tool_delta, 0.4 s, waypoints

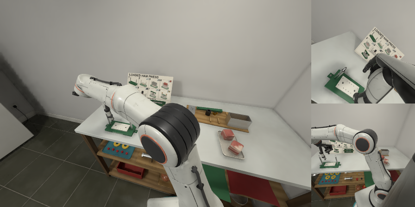R -258 468 543, 6 100 -2, 23 1 97, 55, tips 21 14 176, 21 119 178, 9 62 105, -14 57 93, -30 56 84. Base. Camera 625, 0 59 81, 100 0 0

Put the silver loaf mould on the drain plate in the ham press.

R500500500499499500552t500476500i508528499m499554570r500500500l500500500 B500500500
